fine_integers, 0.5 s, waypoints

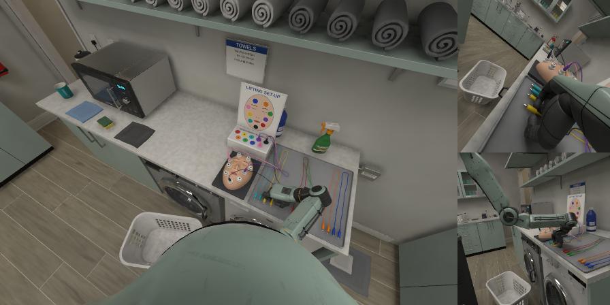R 504 -171 4, 8 11 -99, 39 91 14, 7, tips 23 38 128, 24 75 131, 8 52 89, -13 48 79. Base. Camera 104 8 911, 60 7 -80, 11 -99 0
50392,-17069,393,6294,30117,2000,704,2260,3754,12828,2357,7517,13057,794,5220,8922,-1327,4844,7947,0,0,0

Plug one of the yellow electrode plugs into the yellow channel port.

50017,-17848,-93,6309,30333,528,671,2161,3773,12917,2394,7538,13037,791,5190,8915,-1330,4844,7957,-1,0,-2
